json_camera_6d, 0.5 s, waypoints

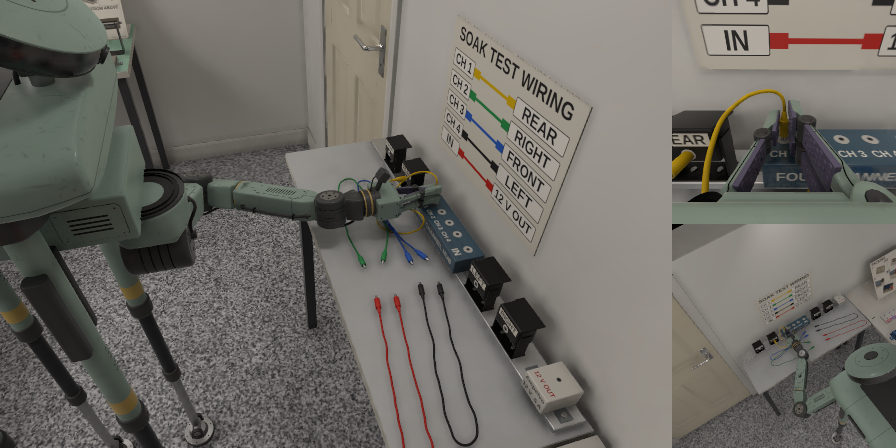R 225 -76 1098, 96 -18 19, 26 64 -72, 10. Base. Camera 756, -1 -75 -66
{"arm": {"position": [0.225, -0.076, 1.098], "rotation": [-0.006, -0.749, -0.662, 0.263, 0.638, -0.724], "gripper": 0.010}, "base": [0.000, 0.000, 0.000]}

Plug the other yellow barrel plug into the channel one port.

{"arm": {"position": [0.225, -0.064, 1.109], "rotation": [-0.001, -0.748, -0.664, 0.264, 0.641, -0.721], "gripper": 0.000}, "base": [0.000, 0.000, 0.000]}
